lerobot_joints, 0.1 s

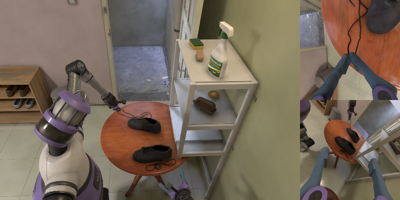R joints 60 30 -34 81 -68 89 -80, 535 -112 358, -16 89 -43, 87 33 36, 100. L joints 0 118 -54 115 -131 29 -120, 289 650 119, 25 38 -89, 21 -92 -33, 0. Torso joints 170. Camera 347 -615 1322, 11 74 -66, 99 -14 2
{"right_j1.pos": 59.6, "right_j2.pos": 30.1, "right_j3.pos": -34.3, "right_j4.pos": 81.2, "right_j5.pos": -67.6, "right_j6.pos": 88.7, "right_j7.pos": -79.5, "right_grip.pos": 100, "left_j1.pos": -0.2, "left_j2.pos": 117.8, "left_j3.pos": -54.0, "left_j4.pos": 114.6, "left_j5.pos": -130.9, "left_j6.pos": 28.6, "left_j7.pos": -119.7, "left_grip.pos": 0, "t1.pos": 169.9}

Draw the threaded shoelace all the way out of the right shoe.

{"right_j1.pos": 59.5, "right_j2.pos": 30.1, "right_j3.pos": -34.3, "right_j4.pos": 81.2, "right_j5.pos": -67.6, "right_j6.pos": 88.7, "right_j7.pos": -79.5, "right_grip.pos": 100, "left_j1.pos": -1.2, "left_j2.pos": 115.8, "left_j3.pos": -54.8, "left_j4.pos": 117.1, "left_j5.pos": -132.6, "left_j6.pos": 29.1, "left_j7.pos": -120.1, "left_grip.pos": 0, "t1.pos": 169.9}
